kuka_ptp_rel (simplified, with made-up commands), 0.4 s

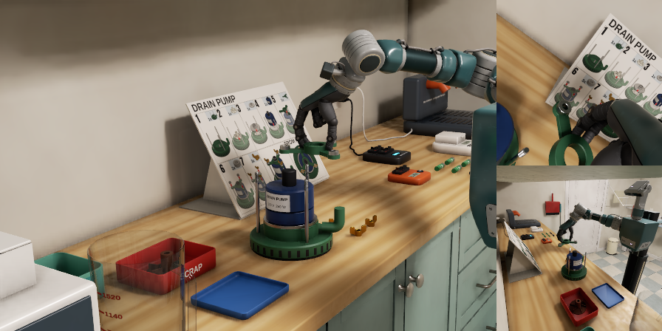R joints 102 50 -83 112 70 -85 63, 550 -131 197, 0 0 -100, 100 -2 0, 48, tips 15 16 124, 24 79 125, 6 79 125, -10 43 56, -22 42 51. Torso joints 653. Camera -275 1090 523, 62 -74 -25, -77 -63 -3

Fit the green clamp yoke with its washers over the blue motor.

PTP_REL {A1 1.30, A2 -13.12, A3 -1.24, A4 -1.48, A5 -1.00, A6 -3.93, A7 11.01}
GRIP(32.9)
